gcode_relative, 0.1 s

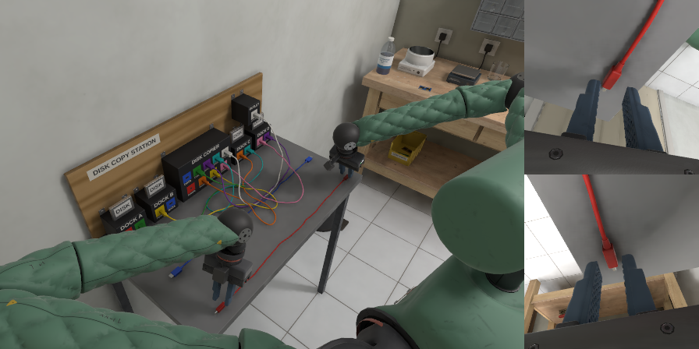R 683 -345 35, 12 -32 -94, 93 36 0, 22. L 449 263 41, -20 29 -94, -83 -56 0, 24. Camera -11 442 875, 64 -40 -65, -50 -86 3

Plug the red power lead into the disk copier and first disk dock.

T1 G91 G1 X-0.1 Y0.4 Z-3.2
T2 G91 G1 X-0.6 Y-0.2 Z-3.0 A-0.5 B0.0 C-3.2 S20.7
